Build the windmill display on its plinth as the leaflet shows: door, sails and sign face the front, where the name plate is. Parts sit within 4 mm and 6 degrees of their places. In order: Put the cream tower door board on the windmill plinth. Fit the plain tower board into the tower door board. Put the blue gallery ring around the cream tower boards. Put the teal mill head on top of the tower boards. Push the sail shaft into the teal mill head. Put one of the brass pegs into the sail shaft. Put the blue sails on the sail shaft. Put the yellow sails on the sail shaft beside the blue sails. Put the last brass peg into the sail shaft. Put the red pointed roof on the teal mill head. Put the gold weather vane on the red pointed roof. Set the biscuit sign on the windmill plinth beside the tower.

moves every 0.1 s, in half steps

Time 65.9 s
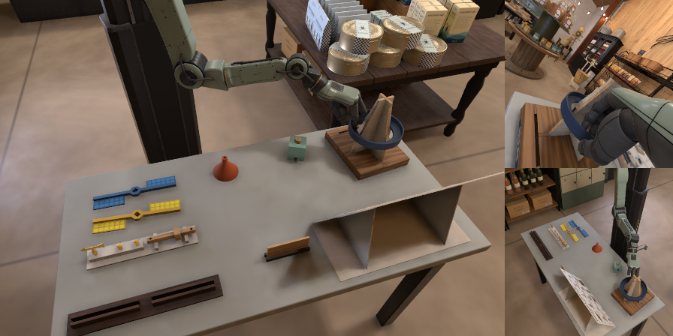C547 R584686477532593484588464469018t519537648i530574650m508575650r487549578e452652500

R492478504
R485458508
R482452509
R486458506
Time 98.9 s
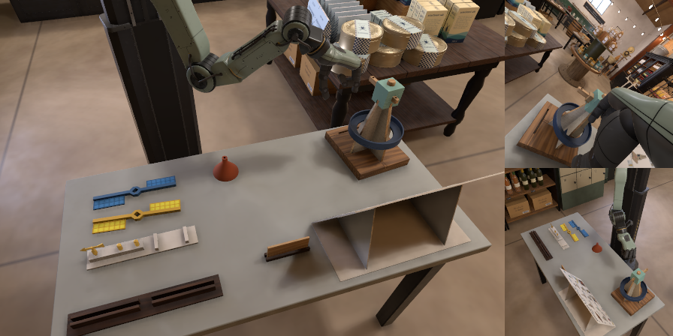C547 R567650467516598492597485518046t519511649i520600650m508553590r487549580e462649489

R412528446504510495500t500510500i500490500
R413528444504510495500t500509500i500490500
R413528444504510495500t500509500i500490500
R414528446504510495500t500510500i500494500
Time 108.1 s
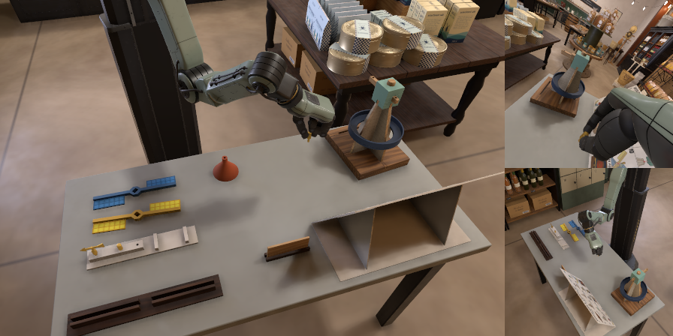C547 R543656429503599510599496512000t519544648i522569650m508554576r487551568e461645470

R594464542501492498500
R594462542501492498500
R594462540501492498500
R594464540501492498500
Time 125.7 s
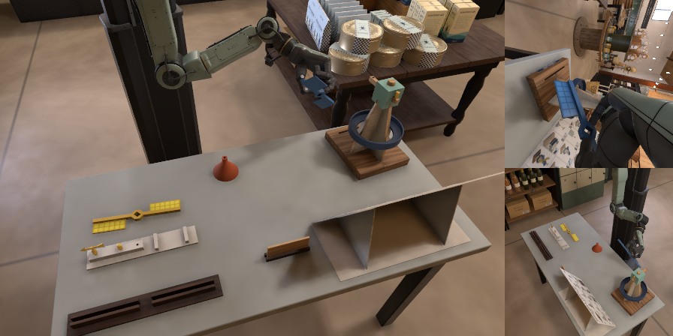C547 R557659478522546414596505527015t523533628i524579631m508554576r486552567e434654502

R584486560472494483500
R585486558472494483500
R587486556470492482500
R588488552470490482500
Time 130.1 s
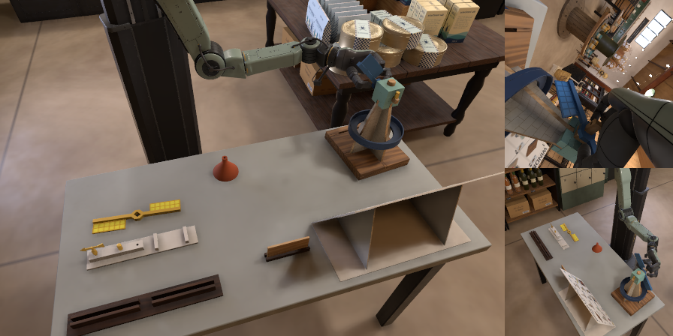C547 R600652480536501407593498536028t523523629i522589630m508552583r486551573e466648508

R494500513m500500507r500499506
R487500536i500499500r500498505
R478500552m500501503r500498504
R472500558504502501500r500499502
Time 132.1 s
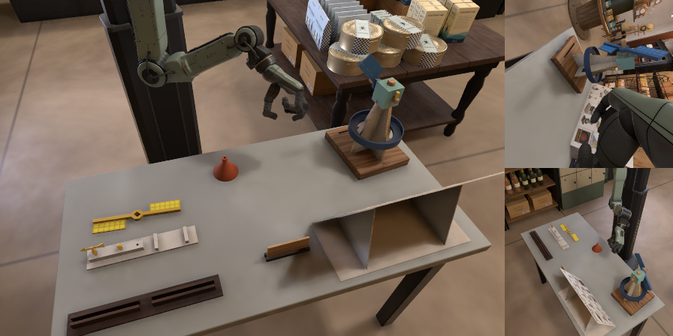C547 R524670453492577437600509499027t522524629i522588630m508553590r487548579e422653504

R442518436520516504500
R442516438518514501500
R441518440518514501500
R441520442518516501500
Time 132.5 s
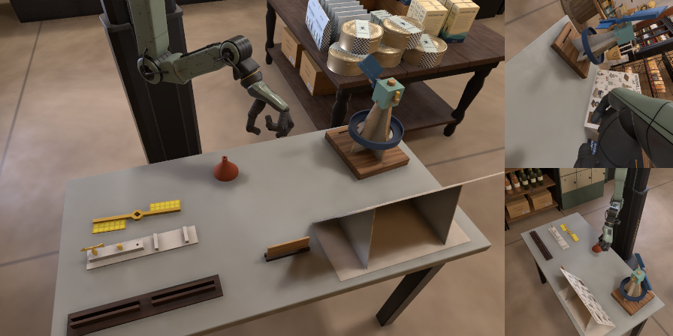C547 R511674440485586451599511490027t522524629i522588630m508553590r487548579e422653508

R438520443515516500500
R436520444515514498500
R432520448515514498500
R430522449513514498500
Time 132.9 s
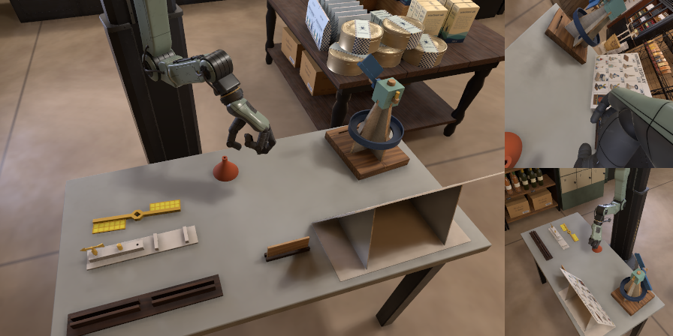C547 R496679429482592464597511481027t522524629i522588630m508553590r487548579e424653511

R427524450511514497500
R424524455512514495500
R423522457510514495500
R423524459509514497500
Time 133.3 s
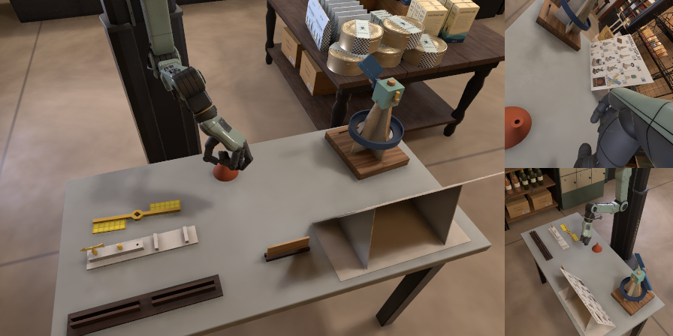C547 R479685419484595475596509472027t522524629i522588630m508553590r487548579e428653513

R419524463509514497500
R415526463510514495500
R413526465508514494500
R409528468508514494500
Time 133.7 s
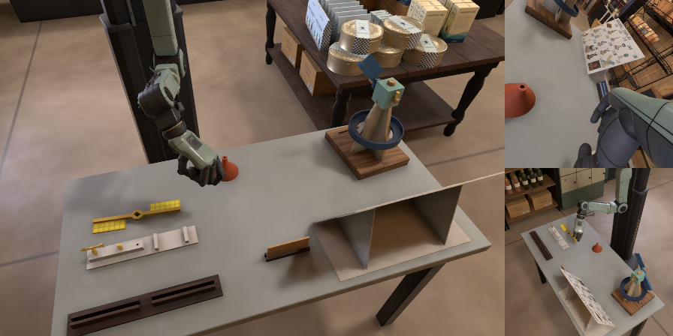C547 R463690412487598483593506464027t522524629i522588630m508553590r487548579e432654511

R404530470508514494500
R401530469508514494500
R400530471509514492500
R399530473509514492500
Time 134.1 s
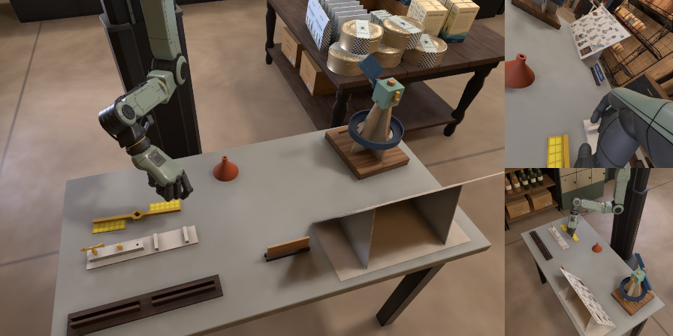C547 R438697405493599491588502453027t522524629i522588630m508553590r487548579e433654504

R398532479508514494500
R401534482508512494500
R407532484508512494500
R423530485508510496500
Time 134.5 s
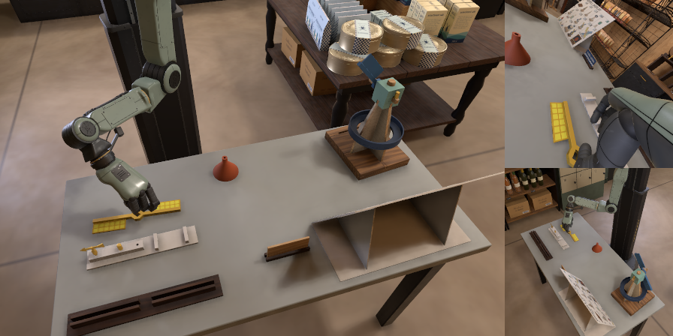C547 R417705401500600497584499445027t522524629i522588630m508553590r487548579e428653493

R450530491507506498500
R476526497504504499500
R492520500
R500512500
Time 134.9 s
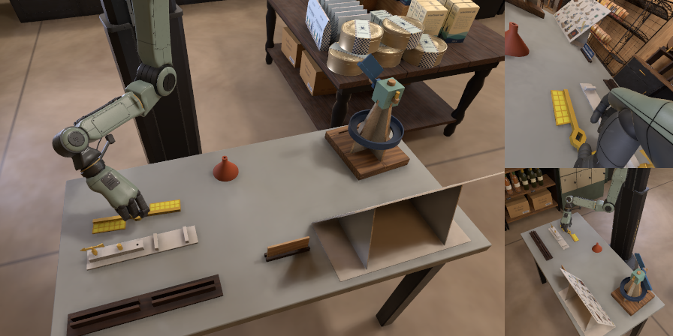C547 R412710401501600500582499443027t522524629i522588630m508553590r487548579e425653489

R503508499
R503506499
hold
hold
hold
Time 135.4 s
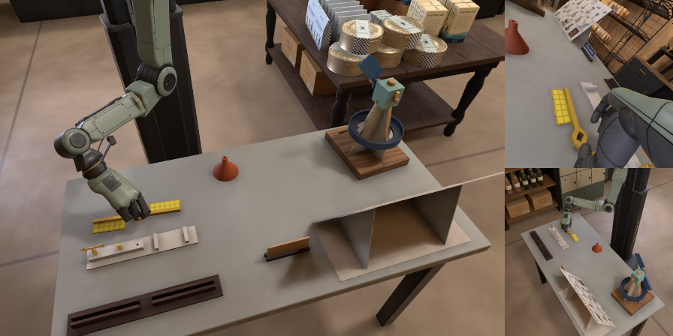C547 R412711401500600500582500443027t522524629i522588630m508553590r487548579e426653489

R499520502
R497538501
R498540499
R501532498499500502500
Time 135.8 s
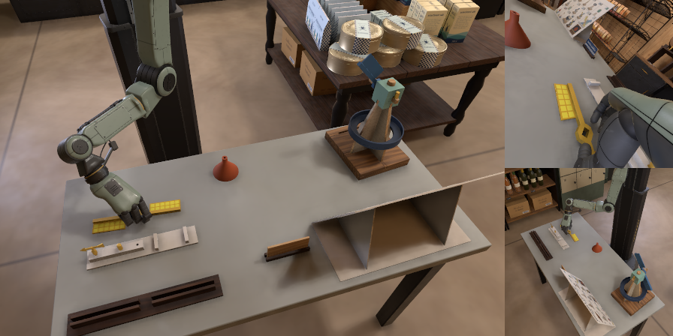C547 R412717401501600500582500443027t522524629i522588630m508553590r487548579e425653489

R502518501
R501506503
hold
hold
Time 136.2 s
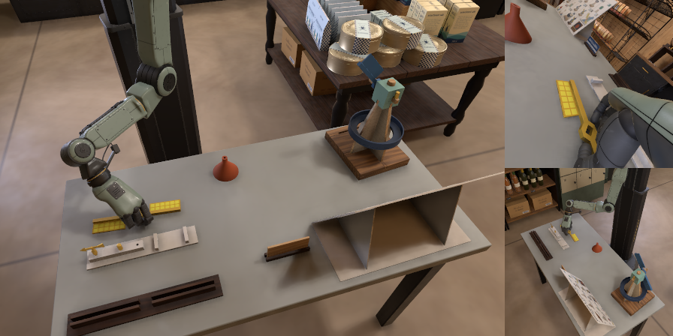C547 R412720401500600500582500443027t522524629i522588630m508553590r487548579e425653489

Rt500504500i500497500
Rt500505500i501495500
Rt500505500
Rt500503500i501495500
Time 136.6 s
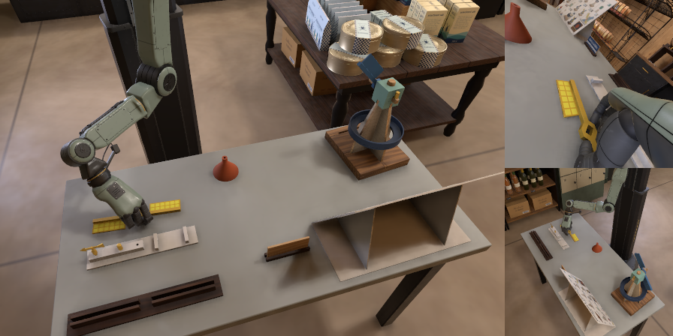C547 R412720401500600500582500443021t522529629i523583630m508553590r487548579e425653489

Rt500502500i500495500
Rt500502500i500495500
Rt500499500i499500500
Rt501504498i501496498m500500498r500500499
Rt501510496i502490496m500499496r500500496
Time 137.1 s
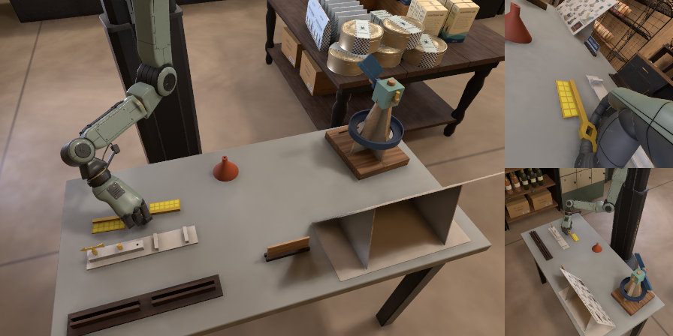C547 R412720401500600500582500443016t523531628i523579630m508553588r487548579e425653489

Rt501514495i502486494
R500490500m500500496r500500496
R500474500t501515495i503485494m500500496r500500497
R500464500m500500496r500500497
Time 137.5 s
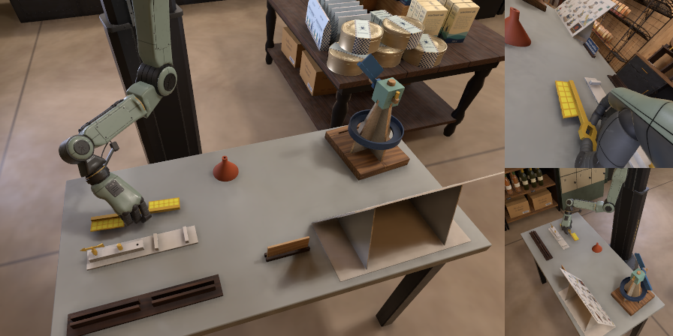C547 R412717401500600500582500443014t523532628i523579630m508552584r487548574e426653489

R500460500m500500496r500501497
R500468500m500500496r500501497
hold
Rm500501497r500501497
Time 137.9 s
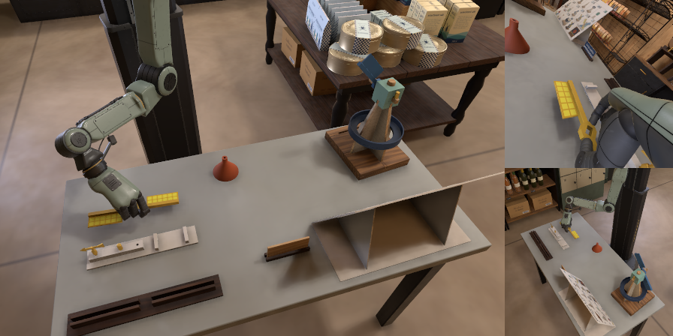C547 R412711401500600500582500443014t523533629i524579631m508552578r487549570e426653489

hold
hold
R524488505497494503500m500501499r500502499
R551478512493488510500
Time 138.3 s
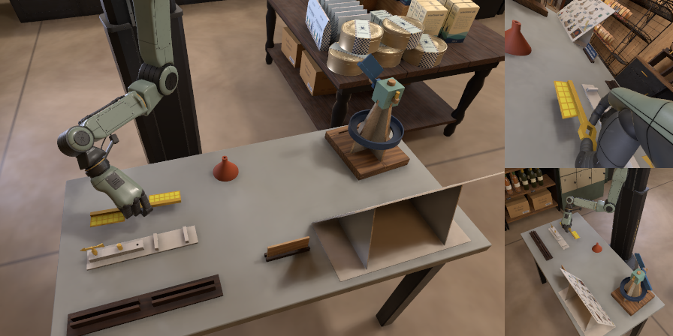C547 R416709401498600498584501446015t523533629i524579631m508554576r487551568e427653490

R574470517489482515500
R593462518486478517500
R600460516485476516500
R598462514485476516500
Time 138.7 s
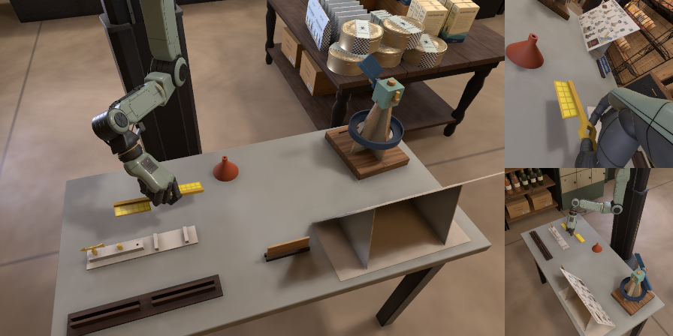C547 R435701405485598486591508460015t523533629i524579631m508554576r487552568e433654502

R595464512486476517500
R592466514486476517500
R589470517485476516500
R584470520485476516500
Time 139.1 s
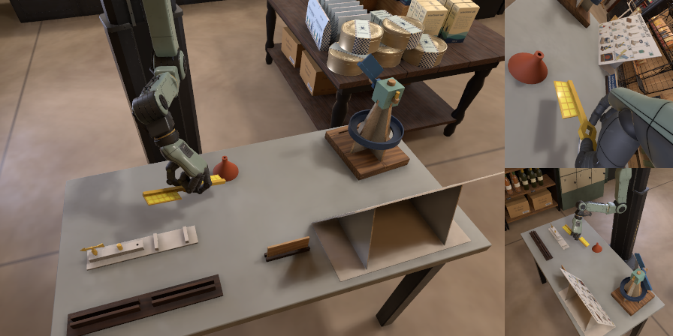C547 R455693408475593472595519476015t523533629i524579631m508554576r487552568e432654509

R580472525487478515500
R575472527487480515500
R572474531488480513500
R568478536488480513500
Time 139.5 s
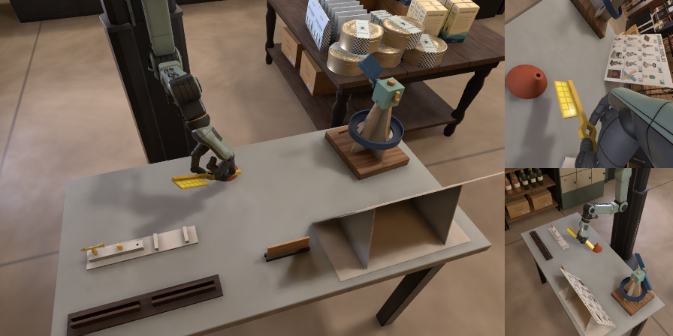C547 R471687414469585458595529488015t523533629i524579631m508554576r487552568e429653512

R563478538487480515500
R563478540487480515500
R560480544488482513500
R557480545488482513500
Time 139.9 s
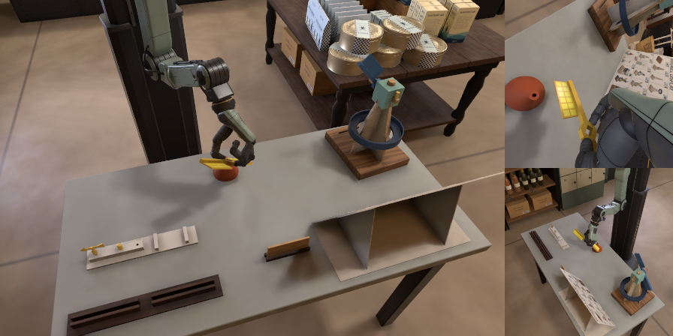C547 R483682421466577446592538497015t523533629i524579631m508554576r487552568e425653512

R557482547488482513500
R556482549488482513500
R556482551489482515500
R555482553489482515500
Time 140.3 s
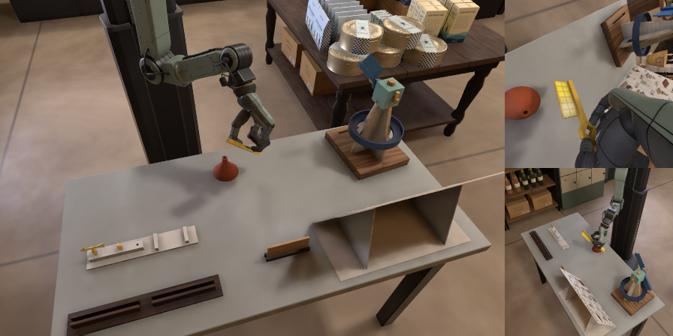C547 R496678432466567434587549505015t523533629i524579631m508554576r487552568e423653508

R557484553489480515500
R558484556487480515500
R561482561486480517500
R564482564486480517500
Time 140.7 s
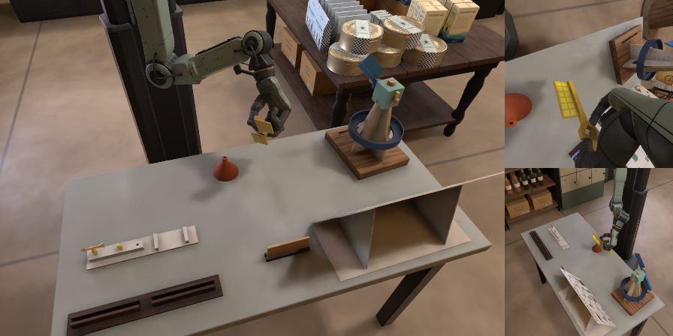C547 R509673444469555422579560512015t523533629i524579631m508554576r487552568e429654503

R569482567486478519500
R572482571485476521500
R574480571485476521500
R575480569486476519500
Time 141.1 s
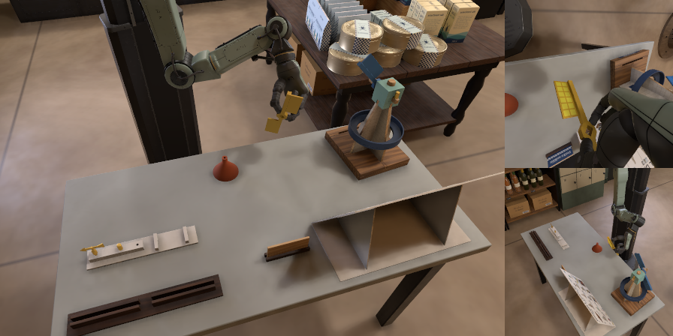C547 R527668462478539410565574517015t523533629i524579631m508554576r487552568e442653502

R575482567486476519500
R576482565485476521500
R579482564485476521500
R579484562485476521500
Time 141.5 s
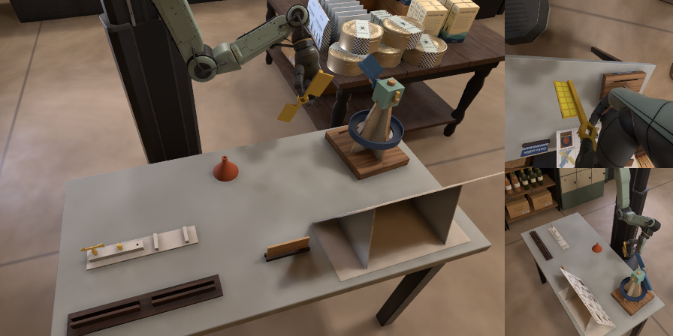C547 R545663476490524404549586517015t523533629i524579631m508554576r487552568e459650507

R580484560486474519500
R581482556488474519500
R582482553487474521500
R585484549487474521500
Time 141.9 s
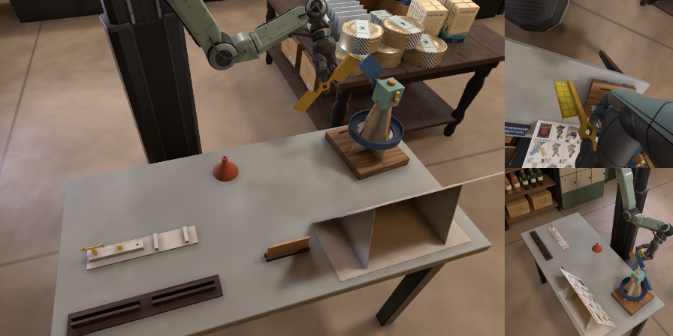C547 R562659487504514401533593515015t523533629i524579631m508554576r487552568e475644515

R587484544487474521500
R586484539487472521500
R586484533488472519500
R583486523490474520500
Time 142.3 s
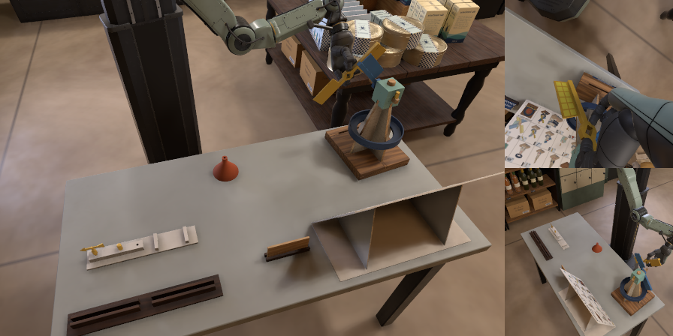C547 R584655497524504403513599508015t523533629i524579631m508554576r487552568e489634522

R572488512490476520500
R557492497491478516500
R536496480
R518498470501496503500
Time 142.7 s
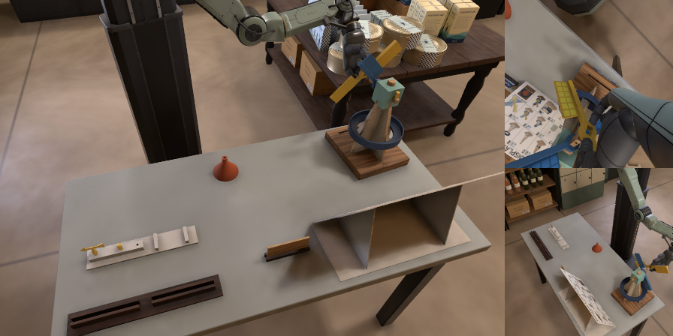C547 R596654496535502406502600503015t523533629i524579631m508554576r487552568e498627524

R508498473
R503500482
R503500490
R502500494
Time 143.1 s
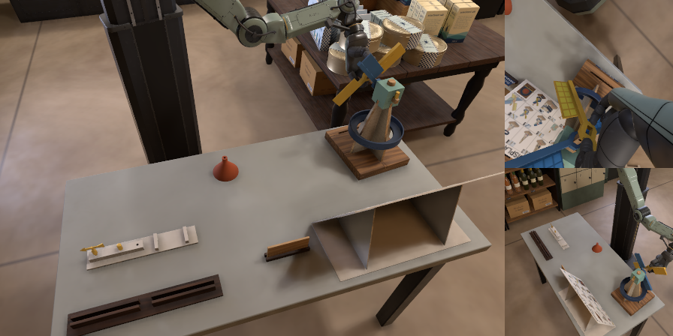C547 R597654492535503406502600503015t523533629i524579631m508554576r487552568e499627522

hold
hold
hold
R503498497
R504498493
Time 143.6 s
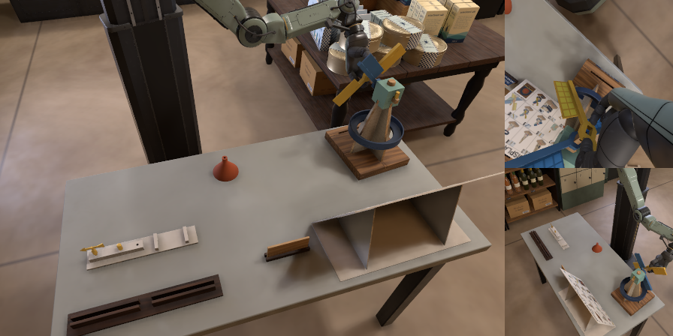C547 R597654492535502406502600503015t523533629i524579631m508554576r487552568e499627522

R505500491
R503500490
R502498492
R502500494
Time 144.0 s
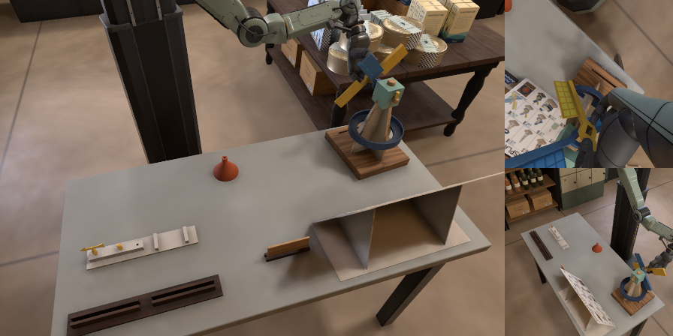C547 R598653490535503406502600503015t523533629i524579631m508554576r487552568e499627521

R502500494t502513495i502484492
R503500490
R505500485
R506500479
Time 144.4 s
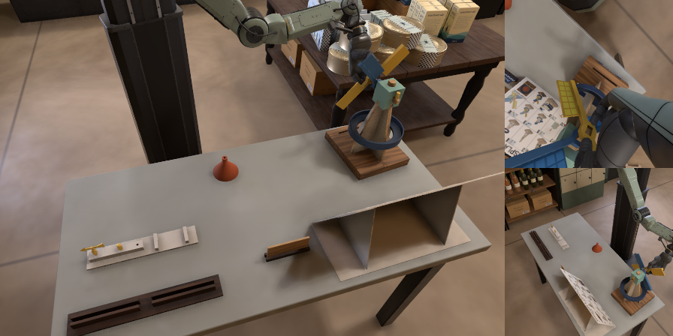C547 R599654488535502406502600503015t524532629i523579630m508554576r487552568e500626520

R508500475
R508500475
R505500485
hold
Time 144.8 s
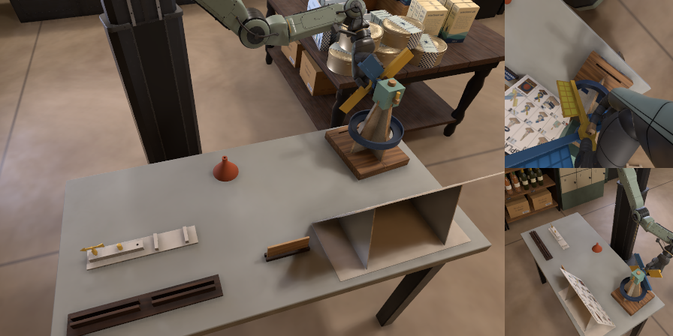C547 R600654483535502406502600503015t524532629i523579630m508554576r487552568e501626518

hold
R499498504
R498500506
R499500504497500503500
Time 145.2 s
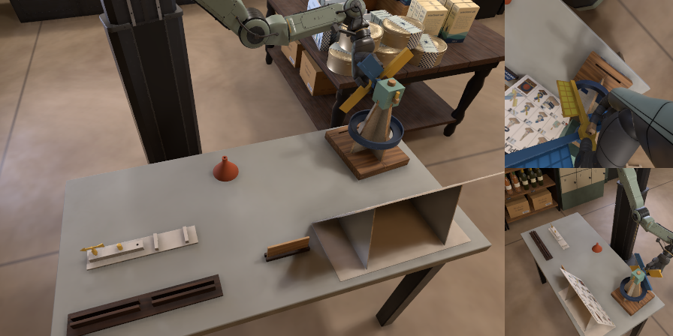C547 R600654484535502406502600503015t524532629i523579630m508554576r487552568e501626518

R499500502494500505500
R500500500496500505500
R500500500497500503500
hold
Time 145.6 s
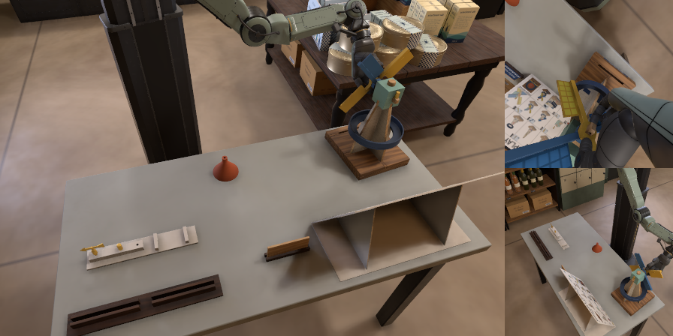C547 R600654484535500406499600500015t524532629i523579630m508554576r487552568e502625519

hold
hold
R501500498499500502500
R501500496
hold
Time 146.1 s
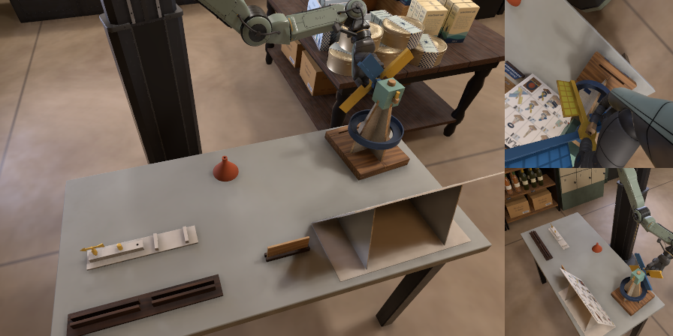C547 R601654483535500406498600499015t524532629i523579630m508554576r487552568e502624519

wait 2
Rt500507498i502491497
Rt501500500i500499500
Rt500499500i500501500
hold
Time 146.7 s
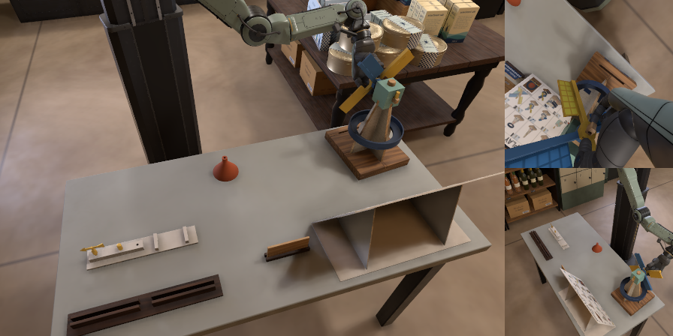C547 R601654483535500406498600500016t524532629i523580631m508554576r487552568e502625519

Rt500499499i500500499
Rt500498500i500501500
Rt500494500i500505499m500500501r500500501
Rt499492501i499509500m500499506r500498505
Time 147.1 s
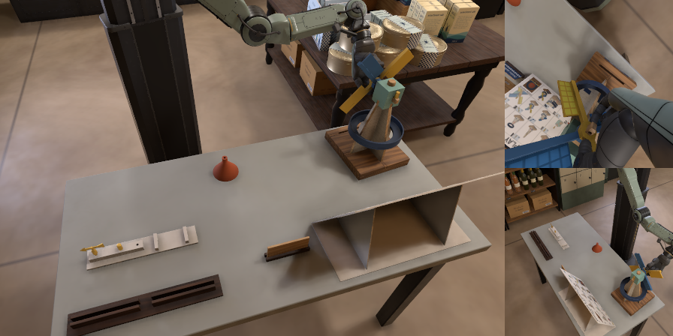C547 R601654483535500406498600500021t524528629i523583631m508554576r487552568e502625519

Rt498496500i499506500m500498509r500499506
Rm500499509r500499506
R495500511m500500506r500499506
R486500531m500500504r500498505
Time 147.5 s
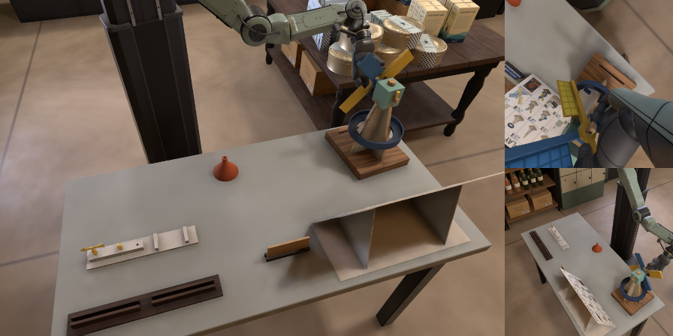C547 R600654484535500406498600500027t522524629i522589630m508552586r487550575e502625519

R481500547r500498504
R483500547r500499502
R487500534
R494500513500500500500m500500501
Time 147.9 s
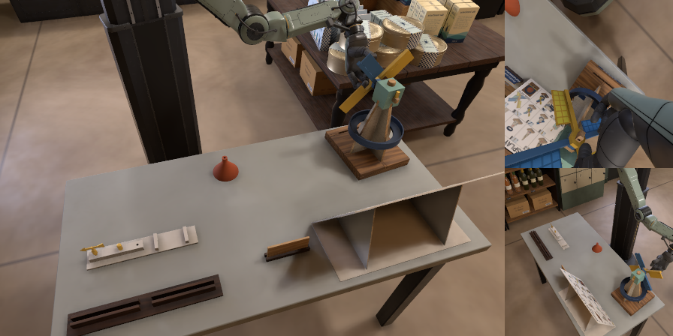C547 R597654494536500407498600499027t522524629i522589630m508552589r487548579e500626523

hold
hold
hold
hold
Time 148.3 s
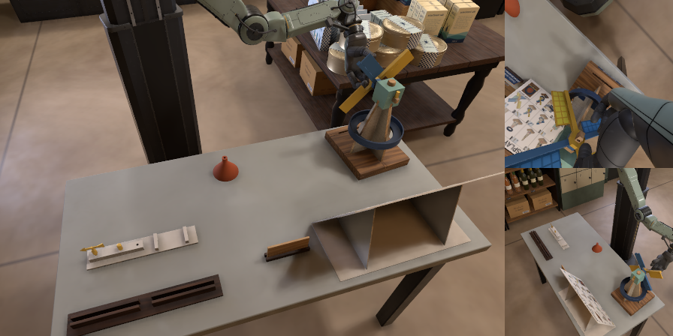C547 R597654494536500407498600500027t522524629i522589630m508552590r487548579e500626523

Rt500498504i499503506
Rt500489515i497515516
Rt502475519i498528517
Rt500468512i499529509
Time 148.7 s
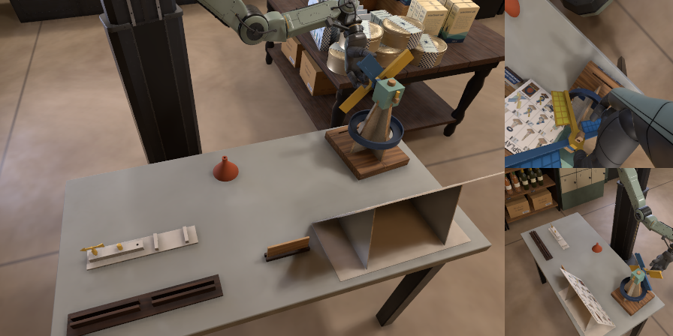C547 R597654494536500407498600500049t523511645i519607647m508552590r487548579e500626523

Rt499476503
Rt497488499i501507499
Rt497496499
hold
